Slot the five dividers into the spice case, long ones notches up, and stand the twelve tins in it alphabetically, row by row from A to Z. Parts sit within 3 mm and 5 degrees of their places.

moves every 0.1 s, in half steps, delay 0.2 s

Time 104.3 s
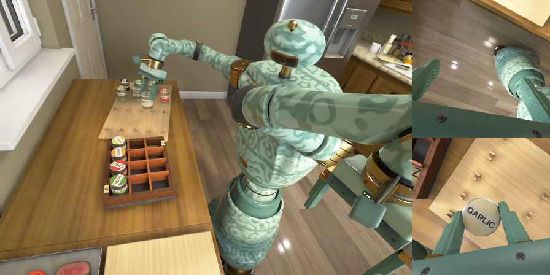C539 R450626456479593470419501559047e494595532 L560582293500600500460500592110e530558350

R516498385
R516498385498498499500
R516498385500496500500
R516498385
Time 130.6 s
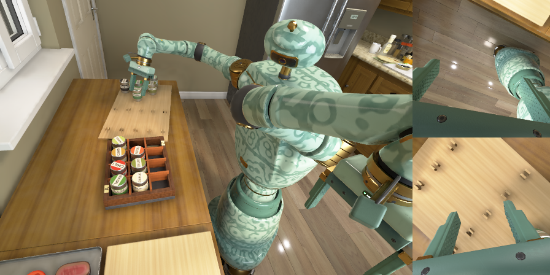C539 R433633489481593467414500551061e505595542 L560582293500600500460500592110e530558350

R477500612500502500500
R478500613
R477502611502502501500
R479510607
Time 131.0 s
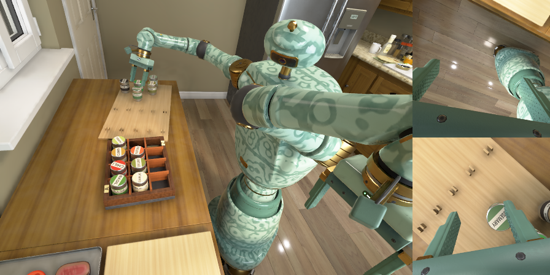C539 R427633512481592467414501552061e508593544 L560582293500600500460500592110e530558350

R480520597
R486530567
R493532533
R497520509
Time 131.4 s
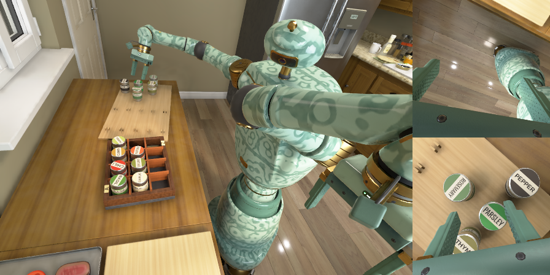C539 R423637531480592467415500552061e506595542 L560582293500600500460500592110e530558350

R499506502502502501500
hold
hold
R500512500
